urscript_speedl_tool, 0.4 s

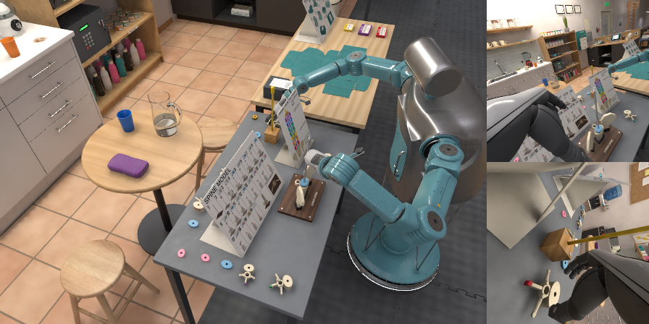R 114 1207 1505, -35 88 32, -67 0 -74, 62, tips 15 8 124, 24 85 126, 6 85 125. L 217 873 828, 26 88 40, 74 8 -67, 69, tips 15 11 123, 15 -103 125, 6 -43 74. Base. Camera 1988, -3 71 70, 100 4 0

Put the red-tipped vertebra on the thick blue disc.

speedl(in_tool([0.001, 0.001, 0.008, -0.01, 0.00, 0.00]), a=5) # right
rq_move(92) # right
set_thumb([0.000, 0.000, 0.000]) # right
set_index([0.000, 0.000, 0.000]) # right
set_middle([0.000, 0.000, 0.000]) # right
speedl(in_tool([0.000, 0.000, 0.000, 0.00, 0.00, 0.00]), a=5) # left
rq_move(71) # left
set_thumb([0.000, 0.000, 0.000]) # left
set_index([0.000, 0.000, 0.000]) # left
set_middle([0.000, 0.000, 0.000]) # left
set_base([0.000, 0.000, 0.000])
